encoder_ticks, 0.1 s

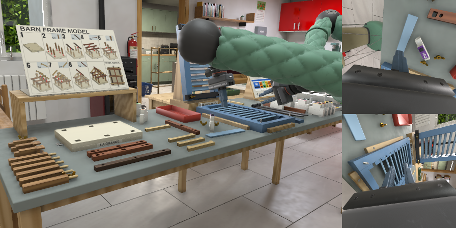R joints 117 11 -114 134 -136 94 38, 602 97 144, 88 1 -47, 47 1 88, 24. L joints 111 55 -109 112 115 -94 -36, 658 282 125, -31 0 -95, 95 0 -31, 0. Torso joints 538. Base. Camera -177 1186 364, 78 -58 -23, -59 -80 3
3378,2177,752,3572,501,3120,2481,24,3310,2670,805,3319,3352,977,1640,0,538,0,0,2048

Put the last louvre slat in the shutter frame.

3379,2176,752,3572,502,3120,2480,24,3314,2719,810,3364,3276,1010,1617,40,537,0,0,2048
